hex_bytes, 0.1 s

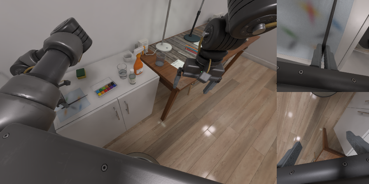R 213 329 276, 0 100 0, -97 0 24, 110. L -443 561 328, 0 100 1, 65 1 -76, 8. Base. Camera 618, 0 79 61, 100 0 0

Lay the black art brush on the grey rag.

800800800800800800000800800800800800800F307E2800800
